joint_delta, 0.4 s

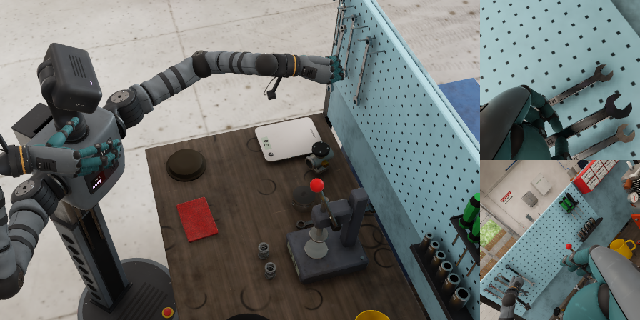R joints 111 54 -20 114 107 -87 121, 259 -93 636, 6 98 -18, 100 -7 -4, 96, tips 15 -12 123, 21 106 124, 4 106 125, -13 107 122, -28 104 102. L joints 103 69 -76 80 30 -60 -31, 547 567 449, 23 95 -21, -97 23 2, 1, tips 17 -34 107, 19 -56 107, 7 -45 63, -10 -43 56, -22 -41 51. Torso joints 808. Camera 921 -593 1481, -33 54 -77, 86 50 -2

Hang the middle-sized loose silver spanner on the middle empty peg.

R500500500500501500500500 L495479501439505539480499t501493497i500504499m500500501r500500500l501500501
